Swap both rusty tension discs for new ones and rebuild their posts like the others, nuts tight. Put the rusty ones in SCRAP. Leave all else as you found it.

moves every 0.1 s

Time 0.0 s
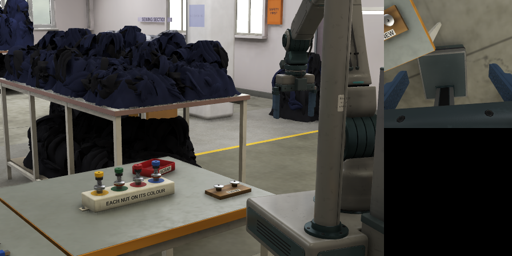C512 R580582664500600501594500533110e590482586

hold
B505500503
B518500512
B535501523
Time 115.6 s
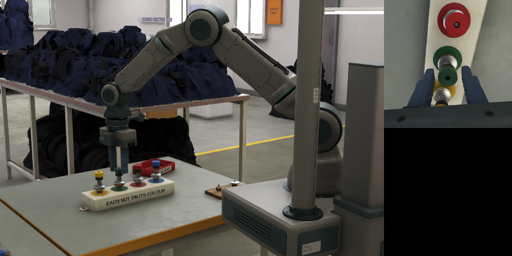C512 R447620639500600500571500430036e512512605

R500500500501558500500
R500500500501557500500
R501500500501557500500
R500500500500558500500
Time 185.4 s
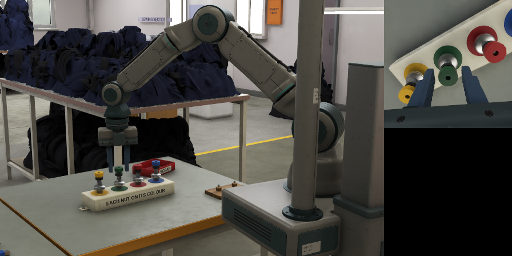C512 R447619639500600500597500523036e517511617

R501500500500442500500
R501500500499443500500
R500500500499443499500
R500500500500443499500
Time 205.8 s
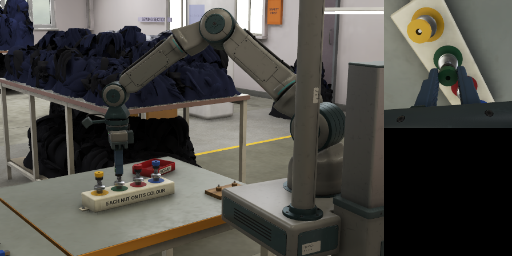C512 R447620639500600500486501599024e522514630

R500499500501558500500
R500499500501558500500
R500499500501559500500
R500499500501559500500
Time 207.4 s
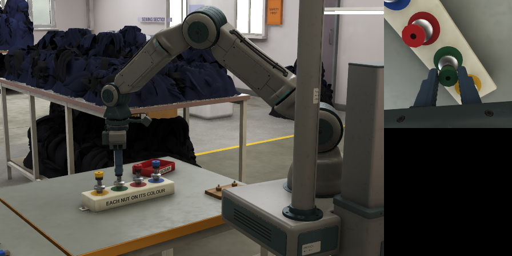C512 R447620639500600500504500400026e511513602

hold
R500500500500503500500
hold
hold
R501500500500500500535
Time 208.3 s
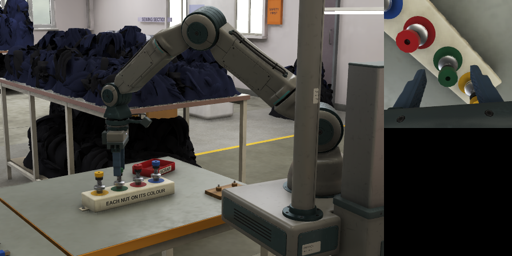C512 R448620639500600500498500400060e511513600

R500487500
R501476499
R502467498
R506462493
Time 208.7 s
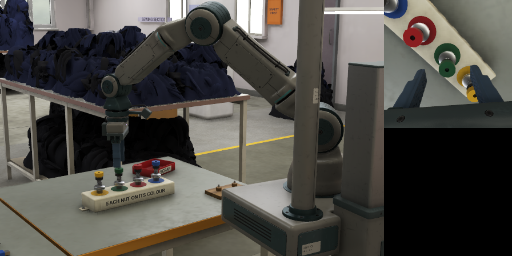C512 R448613639500600500498500400060e514509599

R512463485
R519470476
R523481469
R523491470
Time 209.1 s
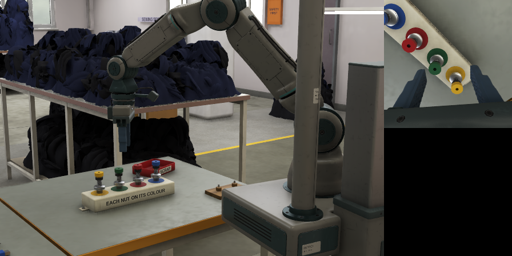C512 R454599630499600500498500400060e523499593

R518497476
R511500486
R505500494
hold
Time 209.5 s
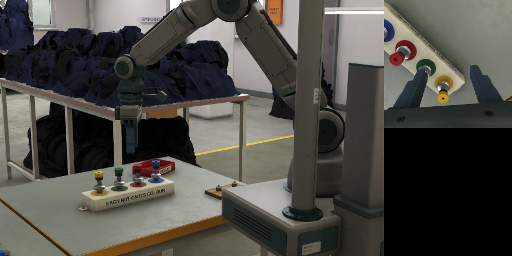C512 R460599623500600500498500400060e528495590

R500500500
hold
hold
hold
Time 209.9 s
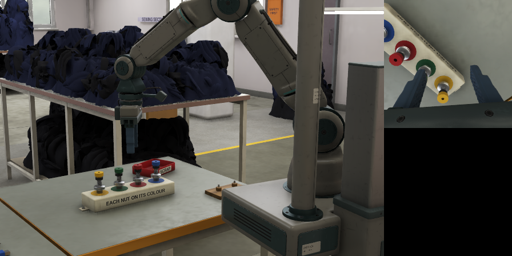C512 R460599623500600500498500400060e528495590

hold
hold
hold
hold
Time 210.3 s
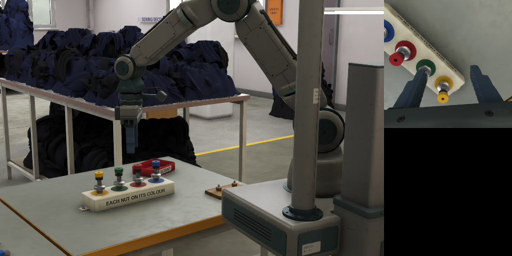C512 R460599623500600500498500400060e528495590

hold
hold
hold
hold
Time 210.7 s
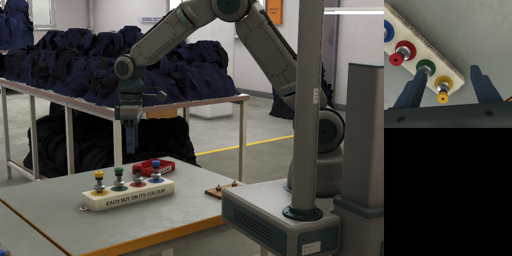C512 R460599623500600500498500400060e528495590

done
